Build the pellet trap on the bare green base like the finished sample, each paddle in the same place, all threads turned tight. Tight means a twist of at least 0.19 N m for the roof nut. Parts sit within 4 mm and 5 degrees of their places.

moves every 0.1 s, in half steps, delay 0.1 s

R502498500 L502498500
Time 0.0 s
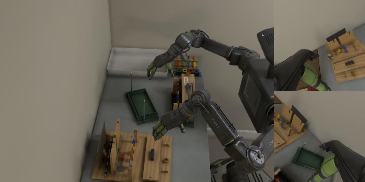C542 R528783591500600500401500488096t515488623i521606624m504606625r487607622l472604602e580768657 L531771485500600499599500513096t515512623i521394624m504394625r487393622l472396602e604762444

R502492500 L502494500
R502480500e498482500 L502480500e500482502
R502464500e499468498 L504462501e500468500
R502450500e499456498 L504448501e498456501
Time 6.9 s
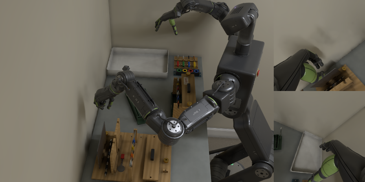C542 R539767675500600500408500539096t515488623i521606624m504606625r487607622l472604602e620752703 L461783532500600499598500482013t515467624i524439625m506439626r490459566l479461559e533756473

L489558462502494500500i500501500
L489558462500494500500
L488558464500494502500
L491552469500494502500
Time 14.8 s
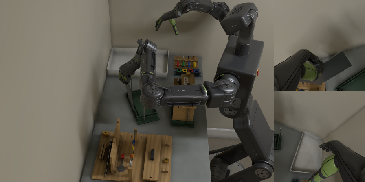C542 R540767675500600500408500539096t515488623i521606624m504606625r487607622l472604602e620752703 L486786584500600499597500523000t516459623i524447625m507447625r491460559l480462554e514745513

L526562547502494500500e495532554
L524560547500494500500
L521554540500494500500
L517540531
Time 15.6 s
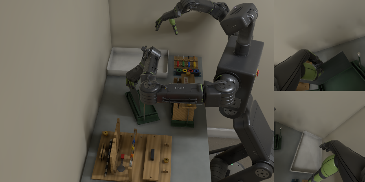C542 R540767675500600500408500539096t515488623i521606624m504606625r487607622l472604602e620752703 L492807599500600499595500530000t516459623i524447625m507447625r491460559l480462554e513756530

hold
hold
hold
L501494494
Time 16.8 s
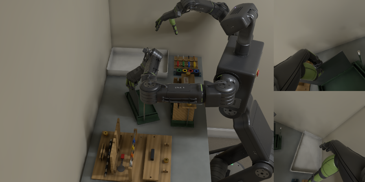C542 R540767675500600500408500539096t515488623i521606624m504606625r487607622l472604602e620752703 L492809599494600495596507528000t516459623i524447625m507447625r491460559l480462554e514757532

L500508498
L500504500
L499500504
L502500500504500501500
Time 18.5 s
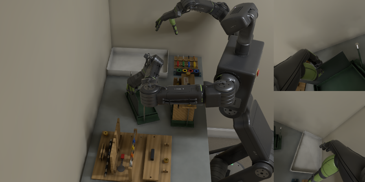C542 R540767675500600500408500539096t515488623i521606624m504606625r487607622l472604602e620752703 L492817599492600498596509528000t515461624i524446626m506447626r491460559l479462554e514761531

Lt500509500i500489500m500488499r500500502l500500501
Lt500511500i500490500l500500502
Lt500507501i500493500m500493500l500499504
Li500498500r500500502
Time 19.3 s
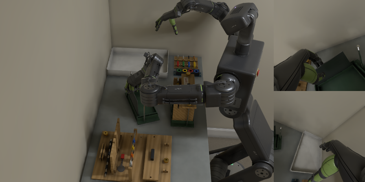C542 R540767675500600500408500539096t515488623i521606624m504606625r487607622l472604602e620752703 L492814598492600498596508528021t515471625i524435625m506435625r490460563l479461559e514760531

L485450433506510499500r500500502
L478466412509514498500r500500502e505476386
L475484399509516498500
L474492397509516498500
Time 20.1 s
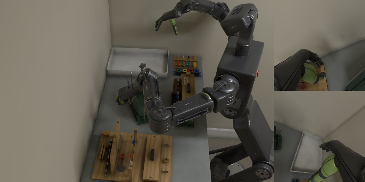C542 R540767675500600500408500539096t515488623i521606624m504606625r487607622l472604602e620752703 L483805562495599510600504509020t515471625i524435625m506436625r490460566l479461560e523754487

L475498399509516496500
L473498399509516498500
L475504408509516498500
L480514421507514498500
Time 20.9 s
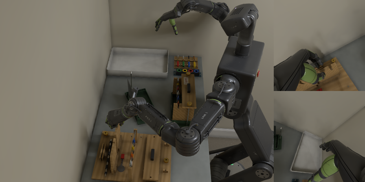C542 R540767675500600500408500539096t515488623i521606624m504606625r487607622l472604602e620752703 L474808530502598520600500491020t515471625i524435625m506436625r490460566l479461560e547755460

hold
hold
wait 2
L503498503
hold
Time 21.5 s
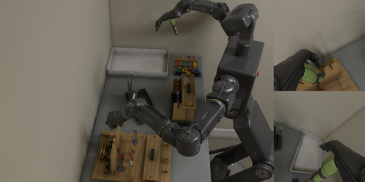C542 R540767675500600500408500539096t515488623i521606624m504606625r487607622l472604602e620752703 L474808530501598520600501490020t515471625i524435625m506436625r490460566l479461560e548755459

L503498503
hold
hold
L502508500
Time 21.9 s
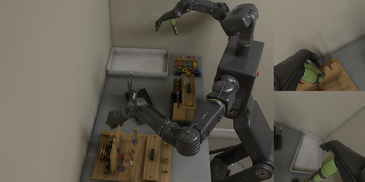C542 R540767675500600500408500539096t515488623i521606624m504606625r487607622l472604602e620752703 L474808530501598520600501490020t515471625i524435625m506436625r490460566l479461560e547755459

L502518500
L500528500
L500530502e490498506
L501524502
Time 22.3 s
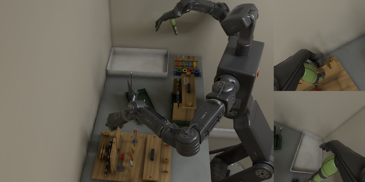C542 R540767675500600500408500539096t515488623i521606624m504606625r487607622l472604602e620752703 L474813530502598520600500490020t515471625i524435625m506436625r490460566l479461560e547755460

L501512502
hold
hold
hold
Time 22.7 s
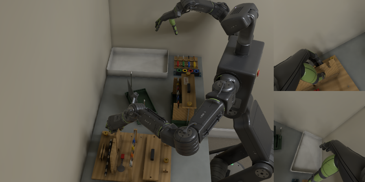C542 R540767675500600500408500539096t515488623i521606624m504606625r487607622l472604602e620752703 L474816531501598520600501490020t515471625i524435625m506436625r490460566l479461560e546755460

Lt500494500i500505500m500505500
hold
Lt500494500i500506500m500505500
Lt500494500i500506500m500505500
Lt499494500i500506500m500505500
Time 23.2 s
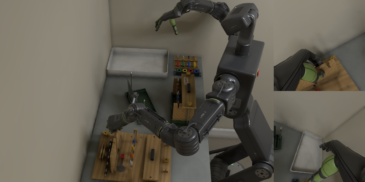C542 R540767675500600500408500539096t515488623i521606624m504606625r487607622l472604602e620752703 L474816530501598520600501490010t516466625i524440626m506441625r490460566l479461560e546755460

Lt500498499i500503499m500501499
Lt501491496i499504498m500503498r500500499l500500499
Lt502483493i498507497m500506496r500500497l500500497
Lt502478491i497509496m500509495l501500497
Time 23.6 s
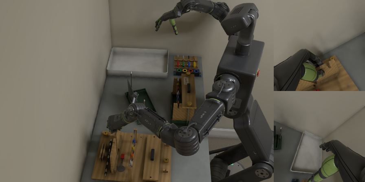C542 R540767675500600500408500539096t515488623i521606624m504606625r487607622l472604602e620752703 L474816530501598520600501490007t515465625i524443626m506442625r490460566l479461560e546755460

Li498510496r500500497
L502490500i498510496m499509496r500500497l501499497
L502478500
L502460499r500500497
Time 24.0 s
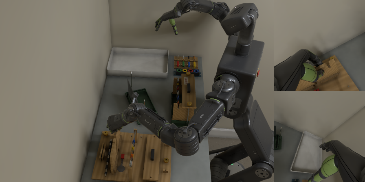C542 R540767675500600500408500539096t515488623i521606624m504606625r487607622l472604602e620752703 L474816530501598520600501490005t515463624i524443625m507443625r490460562l479461556e546755460

L504444499t502481493r500499497l500500498
L504422501
L504404501r500499498l500500498
L502392500
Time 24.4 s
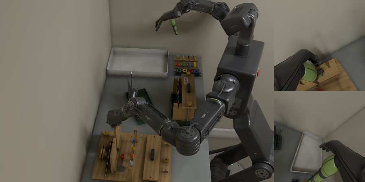C542 R540767675500600500408500539096t515488623i521606624m504606625r487607622l472604602e620752703 L474805530501598520600501491005t515463624i524443625m506443625r490459559l479460553e547753459

L502388500
L507390506498502500500r500499499l500499499
L513392513498508500500
L527408531500522500500
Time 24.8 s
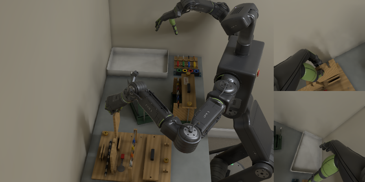C542 R540767675500600500408500539096t515488623i521606624m504606625r487607622l472604602e620752703 L474782531501598520600501490005t515463624i524443625m506443625r490459557l479460552e546750461

L546434554500540498500r499499499l500499499
L563462573500554498500e484484515
L569482582500560500500
L570494585500560500500
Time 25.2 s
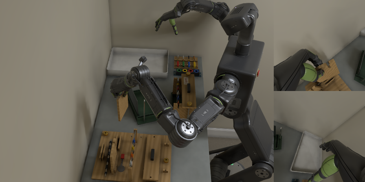C542 R540767675500600500408500539096t515488623i521606624m504606625r487607622l472604602e620752703 L483767541507598519593500464005t515463624i524443625m506443625r490458556l478458551e542747464

L571500587500562500500
L570500587502562500500
L570500587502562499500
L567510582500558498500e460494548
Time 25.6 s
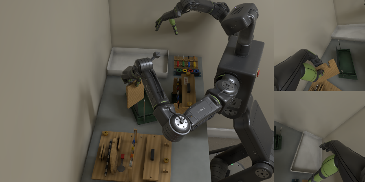C542 R540767675500600500408500539096t515488623i521606624m504606625r487607622l472604602e620752703 L497767560514598513568500427005t515463624i524443625m506443625r490458556l478458551e535746470

L564532577500554500500
L550560557500542500500
L529586532500524498500
L512600511502510500500
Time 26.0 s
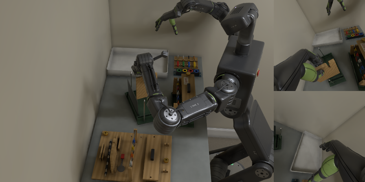C542 R540767675500600500408500539096t515488623i521606624m504606625r487607622l472604602e620752703 L510774576519598506534499406005t515463624i524443625m506443625r490458556l478458551e527747479

L504606501
L500600498e506532491
L500590498e502522499
L500568498e502520499
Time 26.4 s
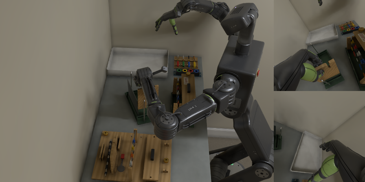C542 R540767675500600500408500539096t515488623i521606624m504606625r487607622l472604602e620752703 L512797578519598506530500405005t515463624i524443625m506443625r490458556l478458551e528755479

L502542499
L502516500
L502506499500500500500
hold
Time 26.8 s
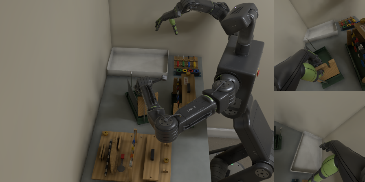C542 R540767675500600500408500539096t515488623i521606624m504606625r487607622l472604602e620752703 L512807578519598506530500405005t515463624i524443625m506443625r490458556l478458551e528758478

hold
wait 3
L500496498
hold
hold
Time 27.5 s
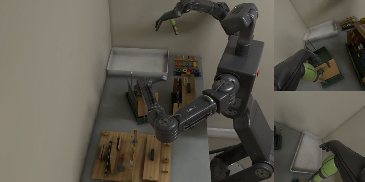C542 R540767675500600500408500539096t515488623i521606624m504606625r487607622l472604602e620752703 L511808577519598506530500405005t515463624i524443625m506443625r490458556l478458551e528758478

hold
L500508498502498500500
L500518498504496501500
L502518499504498501500
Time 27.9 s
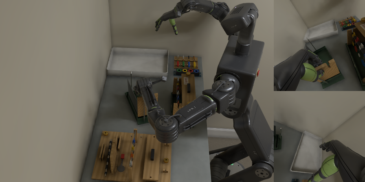C542 R540767675500600500408500539096t515488623i521606624m504606625r487607622l472604602e620752703 L511809577519598507531501405005t515463624i524443625m506443625r490458556l478458551e528759478

L502514500
L502518500
L502520500
L500520498
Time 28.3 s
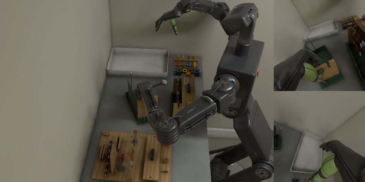C542 R540767675500600500408500539096t515488623i521606624m504606625r487607622l472604602e620752703 L511813577519598508531502405005t515463624i524443625m506443625r490458556l478458551e529760478

L500516498
L502508499
hold
hold
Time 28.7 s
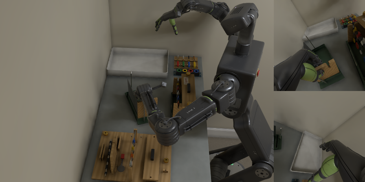C542 R540767675500600500408500539096t515488623i521606624m504606625r487607622l472604602e620752703 L511816577519598509531502405005t515463624i524443625m506443625r490458556l478458551e529762478

Lt502485495i498508497m500507497
Lt501495499i499503499m500502499
Lt500501500i500499500m500499500
Lt500503500i500497500m500497500
Lt500505500i500495500m500495500
Lt500507500i500493500m500493500r500500503l501502502
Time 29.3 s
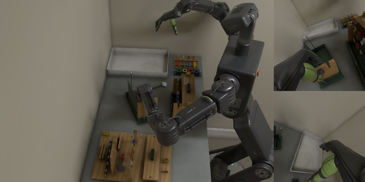C542 R540767675500600500408500539096t515488623i521606624m504606625r487607622l472604602e620752703 L511816577519598509531502405009t515465625i524441625m506441625r490458556l478458551e529762478

Lt500505500i500495500m500496500r500501504l500501503
Li500498500r500502507l501502506
L502496499r500500504l500501504
L502482499r500500504
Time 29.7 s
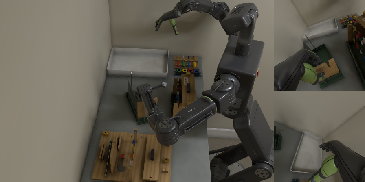C542 R540767675500600500408500539096t515488623i521606624m504606625r487607622l472604602e620752703 L511816577519598509531502405020t515471624i524435625m506436625r490459560l478460554e529762478

L501462496500498500500r500500502l500500502
L500438484500492498500r500500502
L496424464500486498500r500500502
L493422445501480496500l501500501
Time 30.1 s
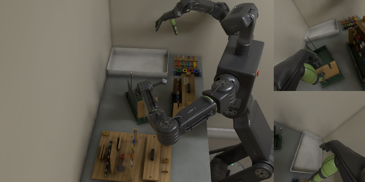C542 R540767675500600500408500539096t515488623i521606624m504606625r487607622l472604602e620752703 L511809576519598509534502406020t515471624i523436625m506436625r490459564l478461558e530759476

L488430429503474497500r500501501l501500501
L482452420503468495500
L478476412503466495500l500500501
L476490412503464495500
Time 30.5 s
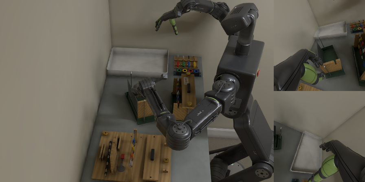C542 R540767675500600500408500539096t515488623i521606624m504606625r487607622l472604602e620752703 L508795562519597514551503414020t515471624i523436625m506436625r490459566l479461559e541754465

L476496412503464495500
L472498413503466495500
L465498413503466495500
L459496414503464495500
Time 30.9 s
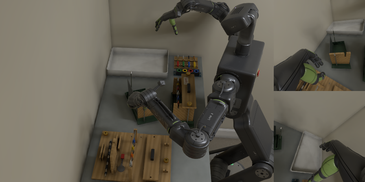C542 R540767675500600500408500539096t515488623i521606624m504606625r487607622l472604602e620752703 L503794543518596522572502431020t515471624i523436625m506436625r490460566l478461559e556752454

L455496415505464495500
L448498415505464497500
L444500416505464497500e521502489
L442500416505464497500e514504493
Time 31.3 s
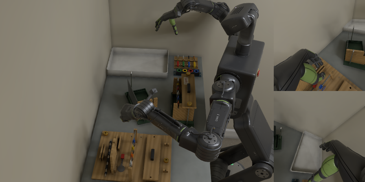C542 R540767675500600500408500539096t515488623i521606624m504606625r487607622l472604602e620752703 L492794525515594530588502452020t515471624i523436625m506436625r490460566l478461559e565751450

L442506418505466497500e505504495
L444526425505468497500
L448546434504472499500
L457554446502476500500
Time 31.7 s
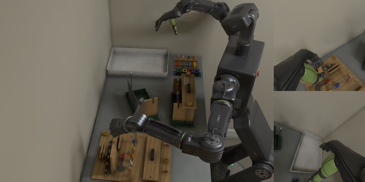C542 R540767675500600500408500539096t515488623i521606624m504606625r487607622l472604602e620752703 L479796507509592537597501476020t515471624i523436625m506436625r490460566l478461559e567751450

L468552461502482500500
L481538477502488500500
L491520487500494500500
L499506496
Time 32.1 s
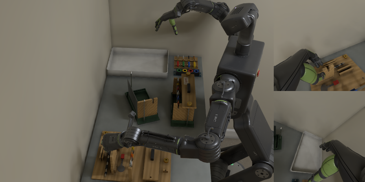C542 R539767675500600500408500539096t515488623i521606624m504606625r487607622l472604602e620752703 L471807498504591540599501490020t515471624i523436625m506436625r490460566l478461560e564752450

L502500500
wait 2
L502496500
hold
L501502502
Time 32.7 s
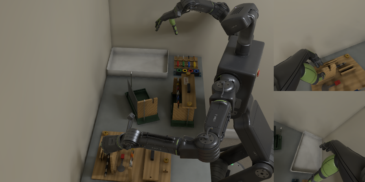C542 R540767675500600500408500539096t515488623i521606624m504606625r487607622l472604602e620752703 L471809497504592540600500491020t515471624i523436625m506436625r490460566l478461560e564752451

L501512502
L501522502
L501528502
L502526500
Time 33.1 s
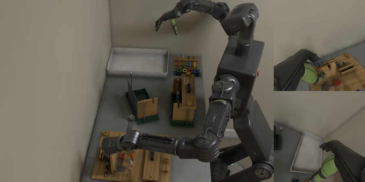C542 R540767675500600500408500539096t515488623i521606624m504606625r487607622l472604602e620752703 L471812498503592540600500490020t515471624i523436625m506436625r490460566l478461560e563752451

L502516500
L502508500
hold
hold
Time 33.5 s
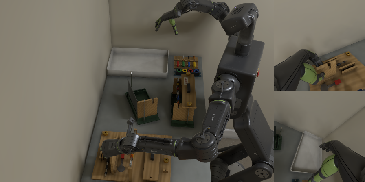C542 R540767675500600500408500539096t515488623i521606624m504606625r487607622l472604602e620752703 L470816498504592540600500490020t515471624i523436625m506436625r490460566l478461560e562753451

hold
hold
hold
L503496503
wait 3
Lt500495500i500505500m500505500
hold
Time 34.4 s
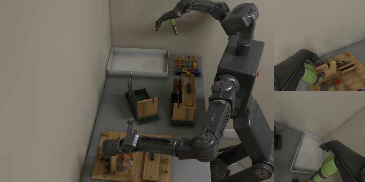C542 R540767675500600500408500539096t515488623i521606624m504606625r487607622l472604602e620752703 L471816498504592540600500490020t515471624i523436625m506436625r490460566l478461560e562753451

Lt500495500i500505500m500505500
Lt500495500i500505500m500505500
Lt500496500i500505500m500505500
Li500506500m500505500
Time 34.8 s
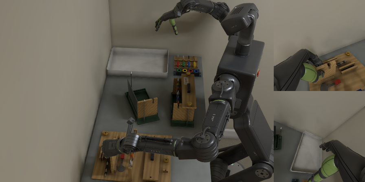C542 R540767675500600500408500539096t515488623i521606624m504606625r487607622l472604602e620752703 L471816498503592540600500490008t515465625i524442626m506442625r490460566l478461560e562753451

Lt500495498i500502499m500501499
Lt501487495i499505497m500504497r500500498l501500498
Lt502479492i498507496m499507496r500500497
Lt502480492i498509496m499509495l501500497
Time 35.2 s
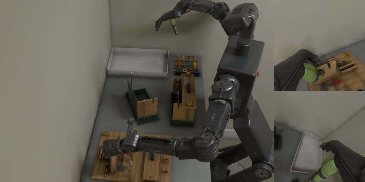C542 R540767675500600500408500539096t515488623i521606624m504606625r487607622l472604602e620752703 L471816498504592540600500490006t515464624i524443625m507443625r490460565l479461559e562753451

L504488501t502481493r500500497
L504476501r500500497l501500498
L502458500l500500498
L502442500r500500497l500500498
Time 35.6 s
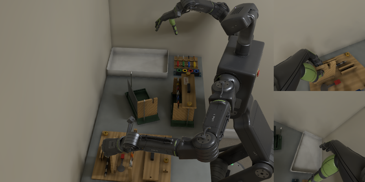C542 R539767675500600500408500539096t515488623i521606624m504606625r487607622l472604602e620752703 L471814498504592540600500490005t515463624i524444625m506443625r490460561l479461556e562752451

L502420500
L504402501r500499497l500499498
L503390503
L503386503
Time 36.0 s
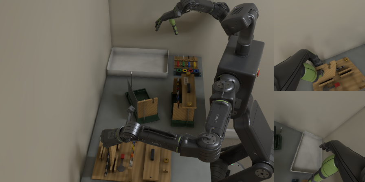C542 R540767675500600500408500539096t515488623i521606624m504606625r487607622l472604602e620752703 L471796498503592540600500491005t515463624i524444625m506443625r490460558l479460553e565751450

L506392516500504500500r500499498l500499498
L510404542500512500500
L516428570500518500500
L521460593500524500500i498510497r500498499
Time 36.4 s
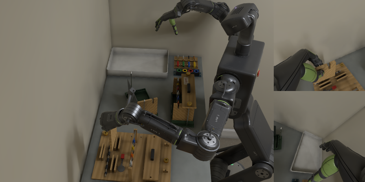C542 R540767675500600500408500539096t515488623i521606624m504606625r487607622l472604602e620752703 L472775504505592540599501485005t515463624i524444625m506443625r490459556l478459551e562751452

L522484606500528500500
L523494610500528500500
L523496610500528500500e451498531
L525498609500530500500
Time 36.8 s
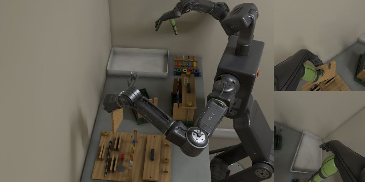C542 R539767675500600500408500539096t515488623i521606624m504606625r487607622l472604602e620752703 L476772526513592538594500466005t515463624i524444626m506443625r490457556l478459551e552751456

L525498609500530500500
L523498608500528500500
L523496610502528500500
L523496610502528500500
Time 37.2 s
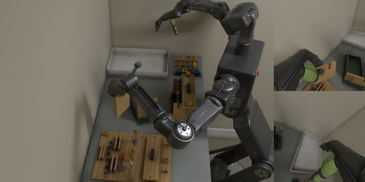C542 R540767675500600500408500539096t515488623i521606624m504606625r487607622l472604602e620751703 L480772550521592534584500446005t515463624i524444626m506443625r490457556l478459551e540752465

L523496610500528500500
L523496608500528500500
L523496608500528500500
L523498608500526500500
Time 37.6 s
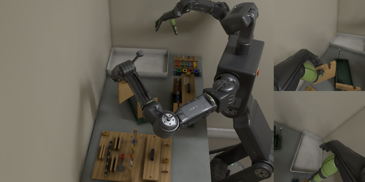C542 R540767675500600500408500539096t515488623i521606624m504606625r487607622l472604602e620751703 L485772573528592528571500430005t515463624i524444626m506443625r490457556l478459551e527753479

L523498610502528500500
L523498608502528500500
L523496608500528500500
Re498500501 L523496608500528502500e476460597
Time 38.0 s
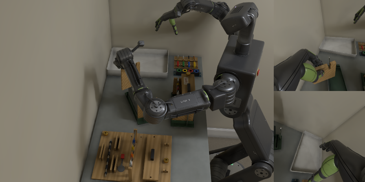C542 R540767675500600500408500539096t515488623i521606624m504606625r487607622l472604602e620751703 L489772597534591522555500416005t515463624i524444626m506443625r490457556l478459551e517754499

L523502608501526502500e485464597
Re494502499 L522508604502526500500e491490605
L522534590500524500500
L513558567502516500500
